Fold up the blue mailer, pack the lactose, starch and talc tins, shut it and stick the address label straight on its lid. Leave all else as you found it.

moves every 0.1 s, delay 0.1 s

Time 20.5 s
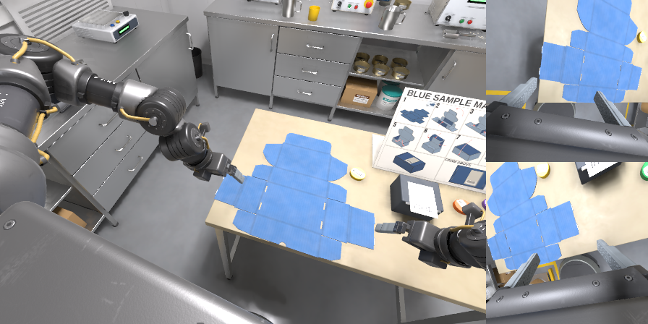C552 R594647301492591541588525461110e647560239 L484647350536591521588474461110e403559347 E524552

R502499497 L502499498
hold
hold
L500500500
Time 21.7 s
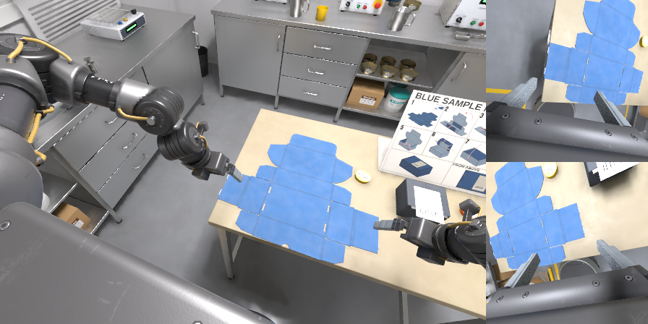C553 R592646304491591541590526464110e647559244 L481646350535591522590474464110e399559345 E522552

E404538
E413534
E442523
hold
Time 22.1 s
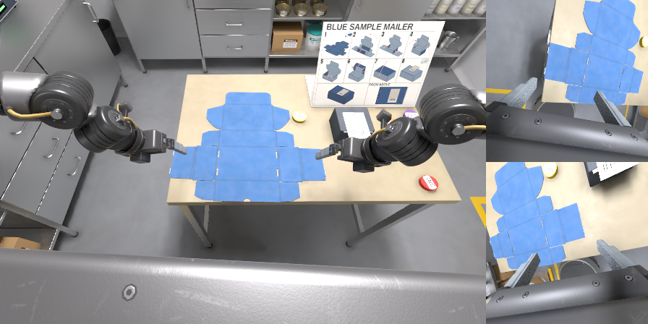C561 R558643336476591534597526499110e631556300 L438643338525591534597474499110e364556303 E500561

hold
hold
hold
hold
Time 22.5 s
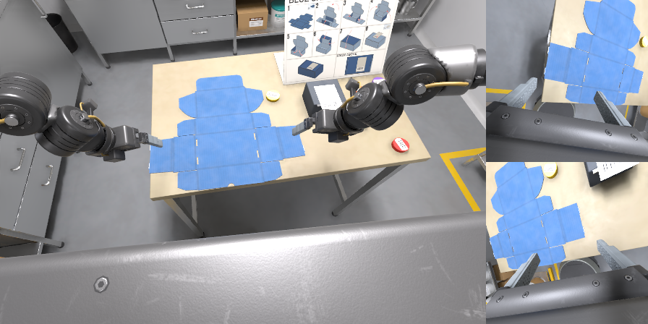C564 R547643343473591532596526509110e624556315 L428643332521591536596474509110e357556290 E494563

hold
R490515519503500497460 L503515519502499504460
R480530539506500494460 L506530538504498508460
R474539550507500492460 L509540549505498510460
R475539552508500491460 L508540551505498510460
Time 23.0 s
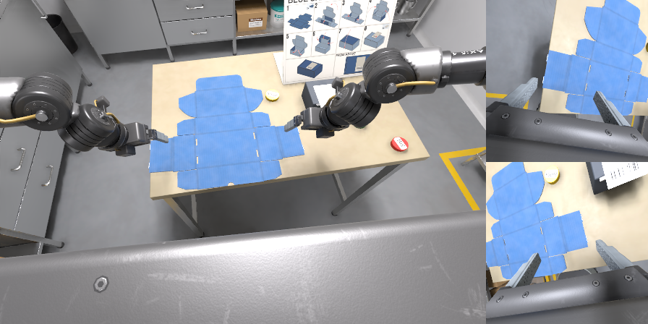C563 R542650353478590537597520510099e617560321 L429650342514591540598481510101e363559297 E494563

R475538549508499492460e449523522 L508538549505498510460e541523529
R475537546508499492460 L509536546506498510460e544523527
R476535546509500492460 L509536545506499510460e546524524
R477535545508500492460 L508535544506499509460
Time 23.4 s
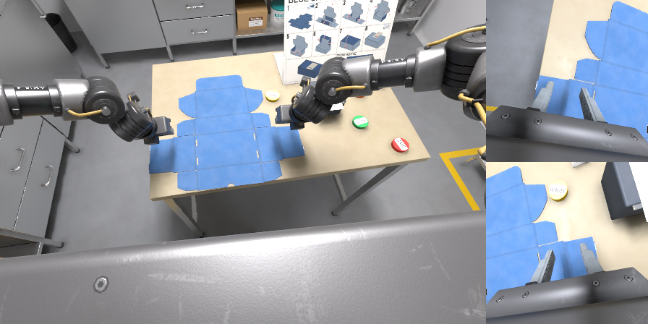C564 R532667373488588545599507513042e596570329 L433667361500589546599494512043e380569308 E494563

R485522530505500495466 L504522530504499506464
R493508512503500498500 L502509512
hold
hold
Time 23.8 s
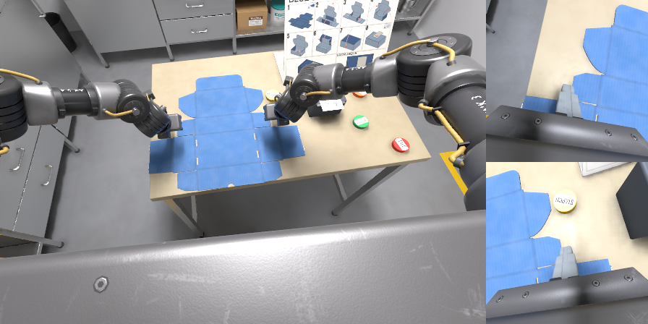C564 R527674382494586551599500513000e581577331 L435674371494587549599500512000e393576312 E494563

R501499499
hold
hold
L499501502
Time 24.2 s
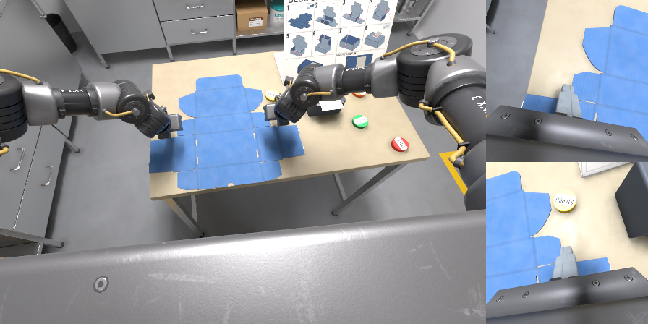C564 R527674383493586551599500513000e581577332 L435674371494586550599500512000e392576313 E494563

hold
L500500500
hold
hold
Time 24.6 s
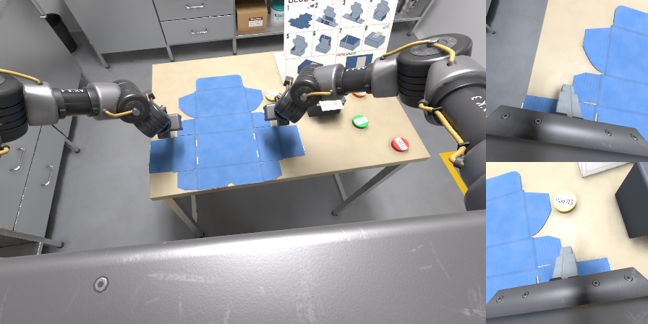C564 R527674383493586551599500513000e581577332 L434674372494586550599500512000e392576313 E494563

hold
R499509499 L500509499
R499517498 L500517498
R500518497499500500500 L500518497
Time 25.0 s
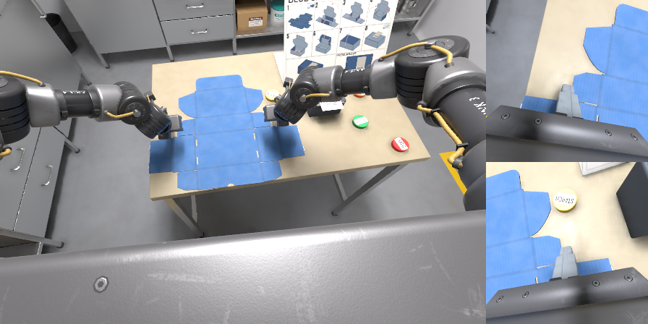C564 R527676383493586551599500513000e581578331 L434677371494586550599500512000e393577313 E494563

R501513497 L500512497499500500500
R500507491498500500500 L499506490498500500500
R499503483496500500500 L498503482496499499500
R497500475494499499500 L497501472494499499500
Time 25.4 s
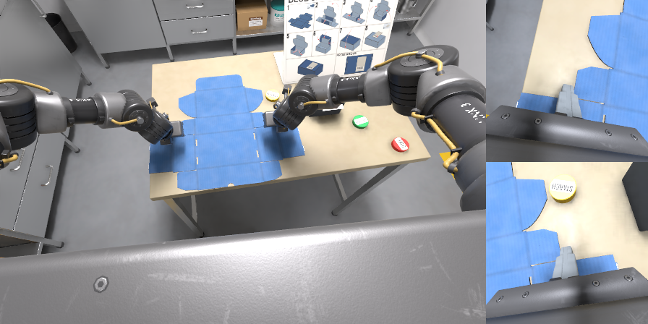C564 R526681380493587549599500513000e579581330 L434681369494587548599500513000e394581312 E494563

R495500469492499499500 L495501466493499499500
R493500464491499498500 L493502459492499499500
R493501462490499498500 L493502457491499499500e485496493
R492501464490499499500 L493501459491499499500e487496494
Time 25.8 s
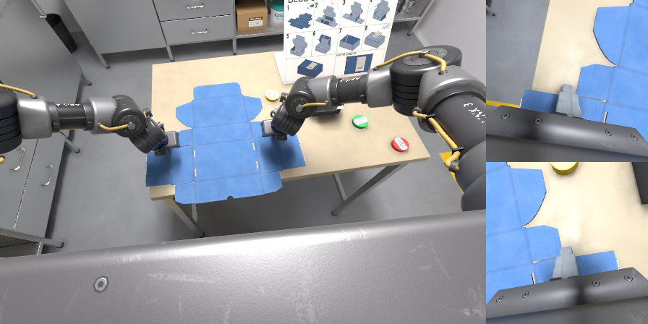C564 R524681367494592539599500514000e580581330 L432681355495592539599500514000e388580309 E494563

R494501467491499499500 L494501464492499499500e489498494
R496501475494499499500 L496501473495499499500e491499495
R497501484496499499500 L498501482496500500500e495500497
R498500492 L499500491e498500499
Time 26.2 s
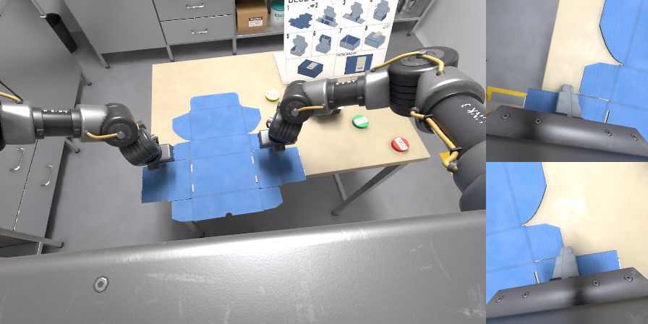C564 R522681355495595529599500515000e579582330 L430681341496595531599500515000e383579307 E494563

R499497497 L501498498498500500540
R499480496500501502500e506486504 L508484501499500500540
R497464488500501506500 L519471502499500499540
R495470465501501515500 L534475499497500499540
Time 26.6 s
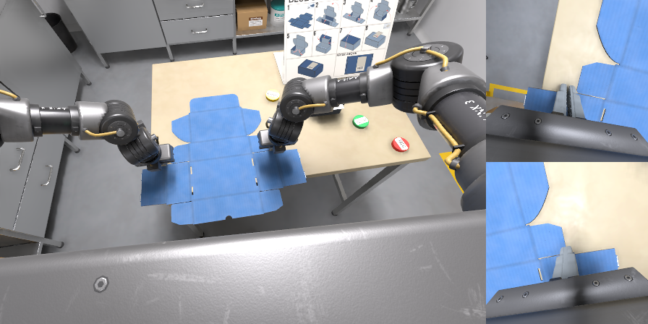C564 R522676352493596528599502515000e580580331 L432677340496596529599500515012e383578307 E494563

R493489442502502522500 L546490494496500500540
R493499432503503525500 L552497493496500500540
R493500435503503525500 L550499494496500500540
R492501439503503524500e556543442 L546499495496500500538e544502515
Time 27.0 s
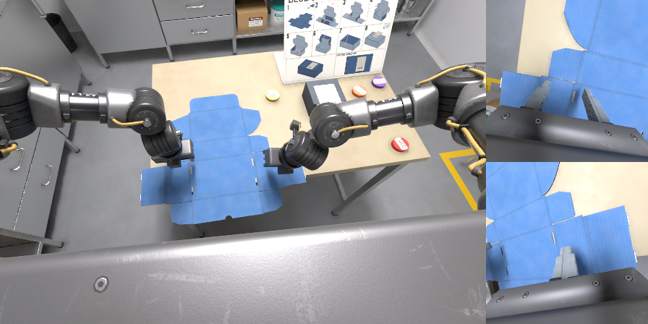C564 R518671334471590531596526513000e598584323 L448673338497597524599500515062e396576315 E494563

R491500442503503523500 L542500494496500500500
R492501442503503523500 L541501494496500499500
R492505439503503524500 L543510497
R491511438504504524500 L542518500498500500500
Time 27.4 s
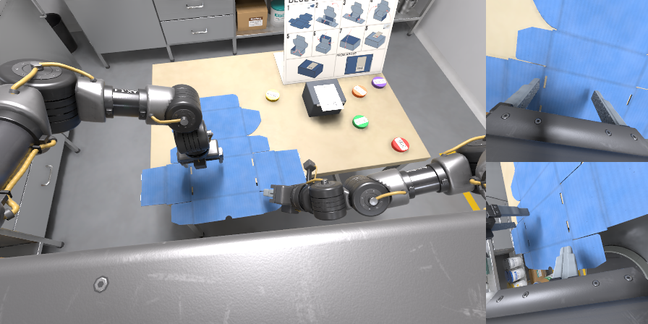C564 R514671306442573536580558510000e617602298 L468674336497598518599500515100e413578319 E494563

R485530450504504518500 L528515501499500500500
R477548466503502510500e471541464 L510506501
R467555483502501504500e458537484
R461550496
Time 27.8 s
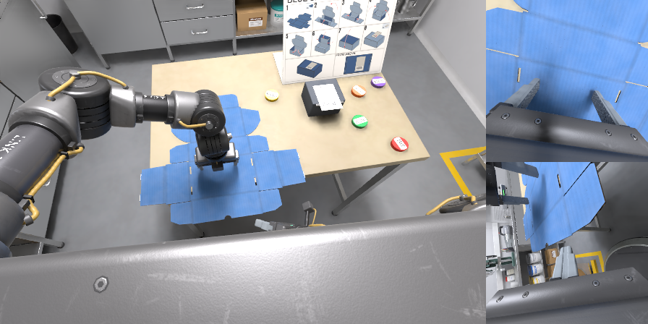C564 R507682289430558540567574510000e614620275 L477678336497598517599500515100e424583320 E494563

R459529513 L499500501
R463507524500500500500
R477497520
hold
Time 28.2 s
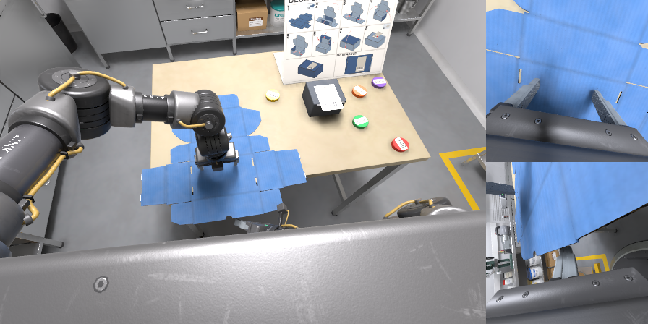C564 R491695294429557541566575511000e598629276 L478678336497598517599500515100e425583320 E494563

R499500500
hold
hold
hold
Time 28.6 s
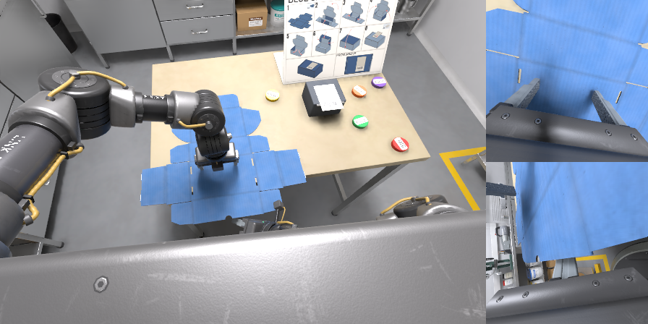C564 R490694295429557541566574511000e596629277 L478678336497598517599500515100e425583320 E494563

hold
L500499499
hold
hold
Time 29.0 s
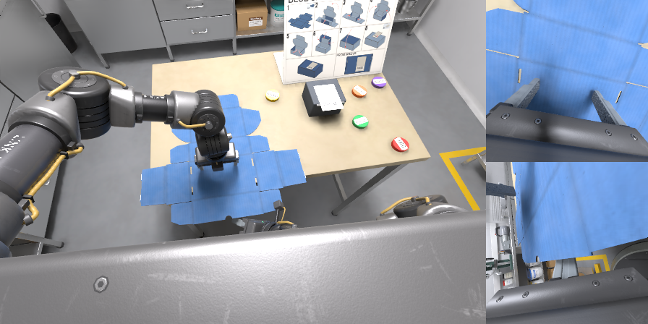C564 R490694294429557541566574510000e596629277 L478678336497598517599500515100e425583319 E494563

hold
R502499502 L503505501
R505499504 L505510502
R506498506 L507512502
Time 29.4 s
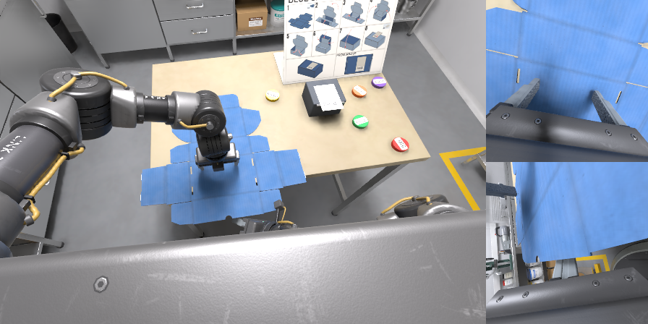C564 R490694295429557541566574510000e596629277 L478679336497598517599500515100e425583319 E494563

R505495505 L506511502
R503481502 L504508501
R502468501
R500460506e511490511
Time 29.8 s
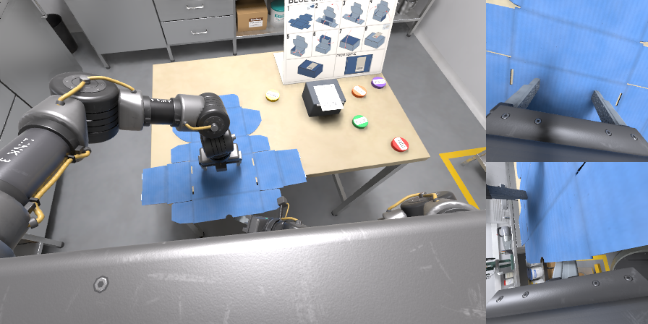C563 R492689297429557541566574511000e600627280 L480681338497598518599500515099e428585320 E494563

R498460513e507488516
R497463522e505486521
R495467529e503484525
R494477537e499483530
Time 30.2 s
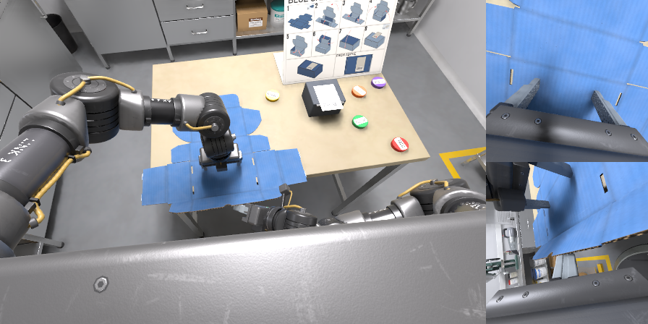C563 R492674302429557541566574510000e603623285 L480681338497598518599500515100e428585320 E494563

R493486542500501501500e496482531
R493499544
R494509541
R496509528
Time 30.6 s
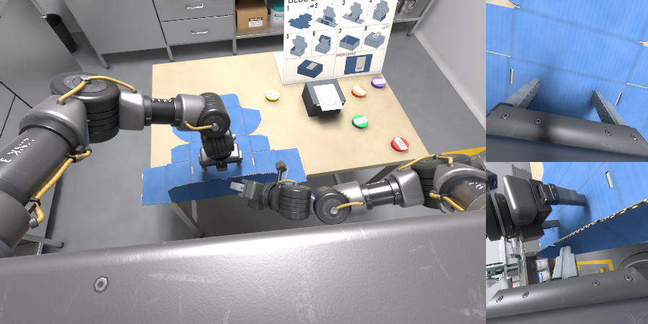C563 R489671316429557541566574510000e602616296 L480681338497598518599500516100e428585320 E494563

R499503515
R500501507 L501508498499501500500
hold
hold
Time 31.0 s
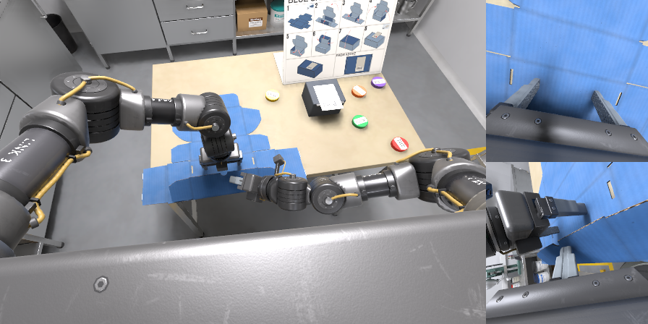C563 R488672320429557541566575510000e600615299 L480681338497598518599500516100e428585320 E494563

R500499505
R502486499
R504472492499501500530
R506468488493505502500
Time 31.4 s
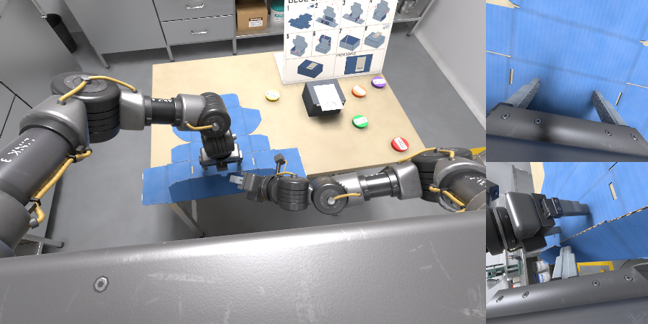C564 R489668319429557541566574510000e601614299 L480681338497598518599500515100e429585319 E494563

R507472489485509503500
R508484490478513505500e506485512
R510495492474516506500 L500507498
R510501493471517506500 L500504498
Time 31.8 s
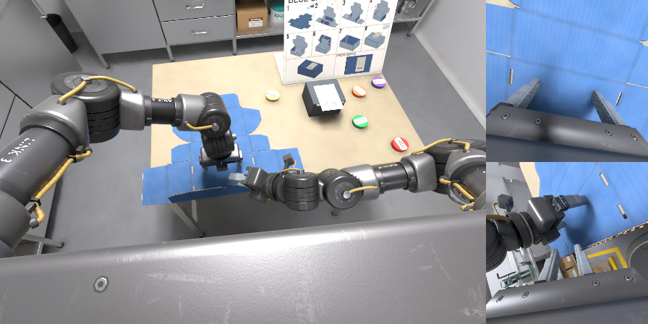C564 R492658314432563537561577483030e605609301 L480681338497598518599500515100e429585319 E494563

R509502494471517506500 L500497498499501500460
R509503493471517506500 L500479499500501499460
R510503492470517507500 L496460501501502497460
R510502492471517507500 L485456502502505488460
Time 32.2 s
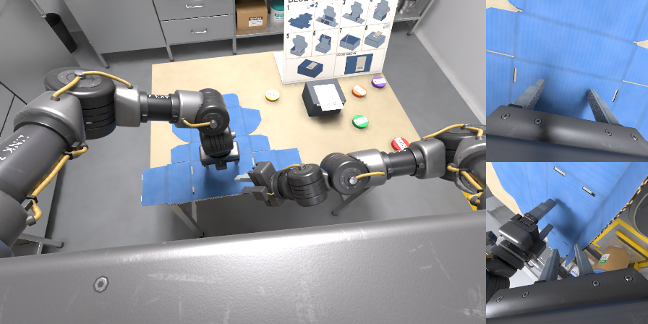C564 R496659310433570527545566440030e607603305 L480676337499598517599499515076e427583319 E494563

R509503492471517506500e506486507 L472464503504509479471e411479488
R507503492472516505500 L461473504506513471500e387488467
R506503493473515505500 L456478505506515466500e386499446
R505502495481511504500 L453481506507515463500e397509430
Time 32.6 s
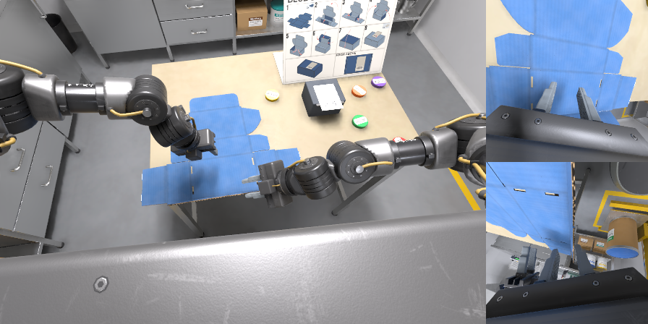C564 R500660307432572514522538410030e610598307 L469662338531593521595469500040e396574315 E494563

L454480507509515462500e420509430
L453481508510516461500
L454483509509516462500
L455493510508515464500
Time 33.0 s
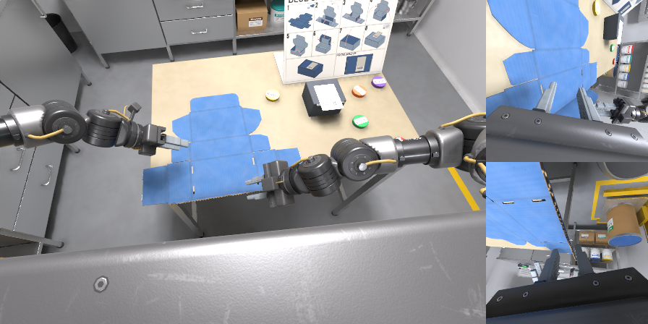C564 R501660307431571510514528405030e612597307 L450654342577562517564427476040e363577291 E494563

L459504511508513467500
L467512509506511473500
L478514507505507481500
L486515505503505487500
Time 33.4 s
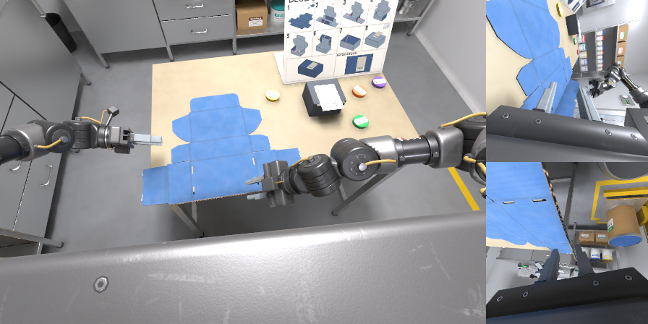C564 R501660307431571510514528405030e612597307 L435656345597524505524411461040e366588286 E494563

L489516505502504490500
L489515505502504490500
L492511503502503493500
hold
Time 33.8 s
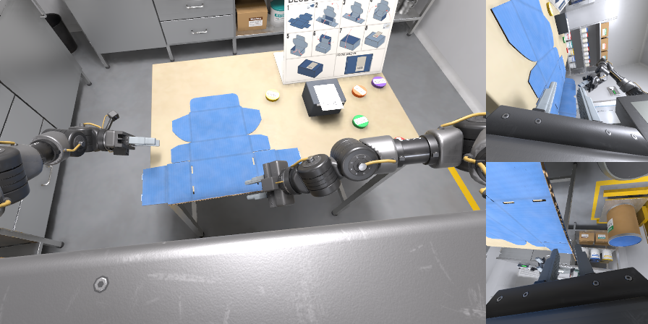C564 R501660307431571510514528405030e612597307 L430662348600509500509410457040e381601292 E494563

hold
hold
hold
hold
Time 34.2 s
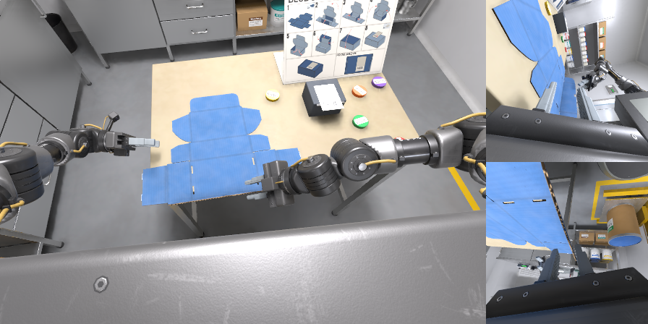C564 R501660307431571510514528405030e612597307 L430662348600508500507410457040e386603294 E494563

R492510501502500500500
R484519501505500500500
R479523501506499501500
R481521501505499501470
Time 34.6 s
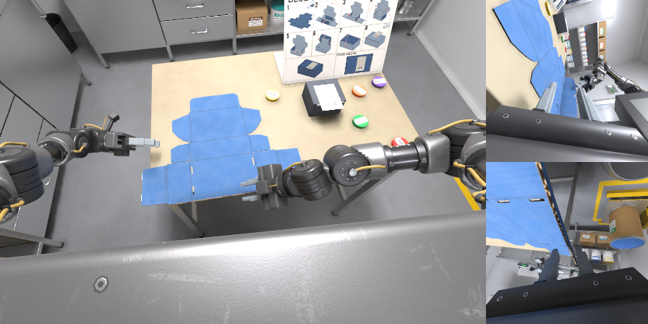C564 R497665307430571513515532406030e609601306 L430662348600508500507410457040e386603293 E494563

R488514500503500501500
R496505500
hold
R501500500498500499500
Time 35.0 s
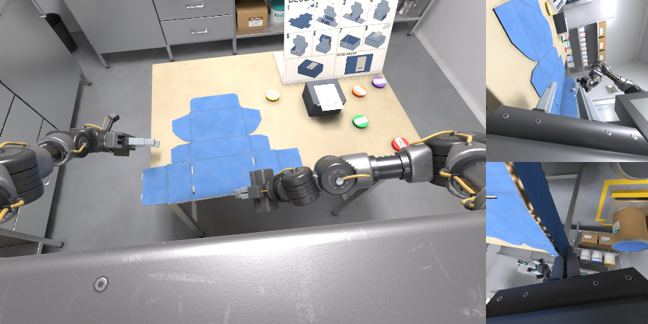C564 R492670307429569515514535408003e605607304 L430662348600508500507410457040e386603293 E494563

R499499501487500498500
R499499502476500496500 L500500500
R500503501480500496500
R501509499492500498500
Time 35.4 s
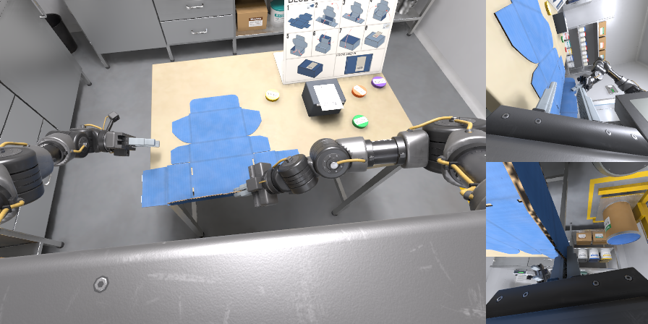C564 R492669308431573501515516402003e602603309 L430662348600508500507410457040e386603294 E494563

R502514496503500499500e499507494
R502514495508500500500e502510490
R502510498507500500500
hold
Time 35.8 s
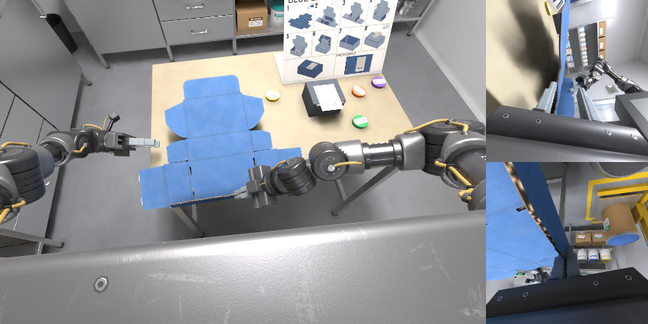C564 R492674307431573504515520403003e601604309 L430662348600508500507410457040e386604294 E494563

hold
hold
hold
hold
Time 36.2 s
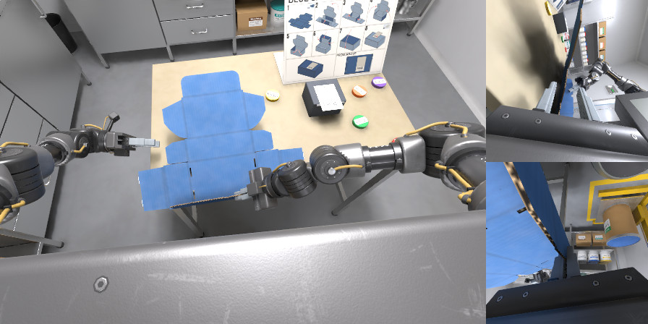C564 R493674307431573504516520403003e602605308 L430663348600508500507410457040e387604293 E494563

L512502499499500499500
L524505498
L531506498499500499500
L531504499
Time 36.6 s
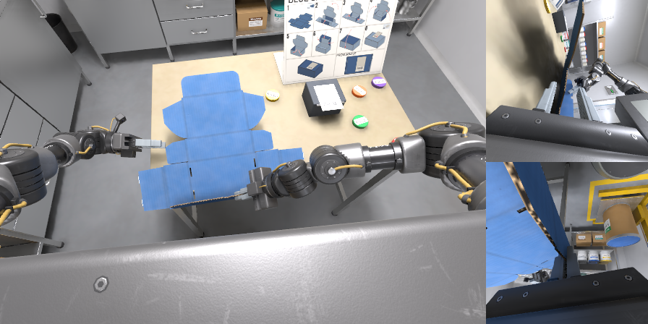C564 R493674307431573504516521403003e602605308 L436664347600507499506410458040e387604293 E494563

L531503499
L530503500
L530503500
L528502500500500500460
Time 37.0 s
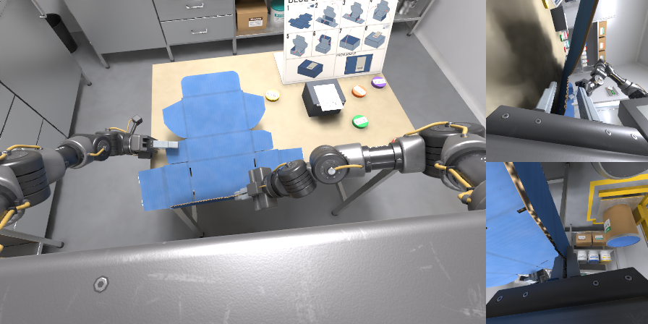C564 R493674307431572504516521403003e601605308 L449665347600507499506410458040e388605293 E494563

L518501500
hold
hold
hold
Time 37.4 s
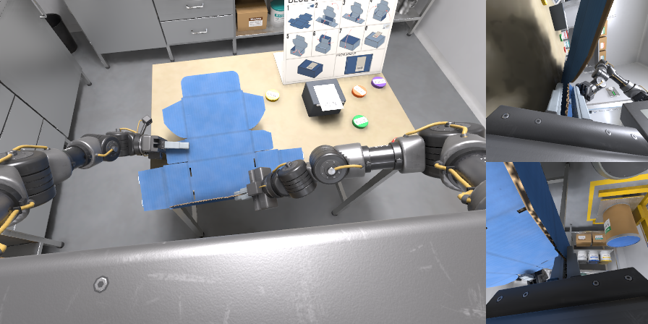C564 R492674307431573504516521403003e601605308 L455665347600507499506410458010e390606293 E494563

hold
R500501501500501500533
hold
hold
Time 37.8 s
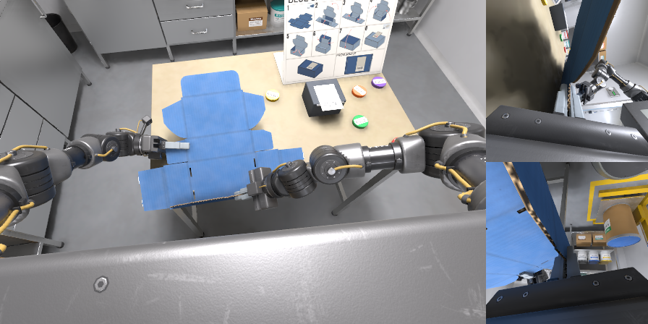C564 R492674307431573505516521403003e601605308 L455665347600507499506410458003e390606293 E494563

hold
hold
hold
R501496500 L501499500501500500500
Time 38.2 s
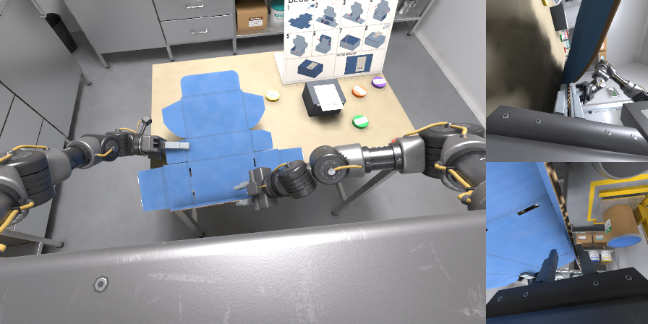C564 R493675307431573505515521403036e601605307 L455665347600507500506410458003e390606293 E494563

R502479501 L501498499509500501500
R505460504501499500464 L501497498517500502500
R511454508507493499500 L500497497521500504500
R517460511513486498500 L499498497522500504500
